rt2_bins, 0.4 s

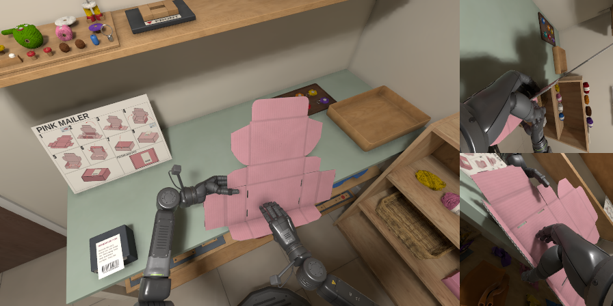R 417 -51 834, 71 5 -70, 69 18 70, 89, tips 17 -6 123, 21 98 126, 4 98 125, -12 99 121, -28 99 105. L 505 41 981, -44 -90 5, -75 39 53, 37, tips 15 -21 125, 21 -72 125, 4 -73 126, -12 -73 122, -27 -75 109. Base. Camera 169 130 1640, 58 -13 -80, -28 -96 -4

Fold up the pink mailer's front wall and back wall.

0 128 128 128 128 128 128 19 128 128 128 128 128 127 128 128 128 128 128 128 128 128 128 138 119 144 146 130 118 161 128 128 128 128 128 128 128 129 128 128 128 128 128 128 128 128 128 128
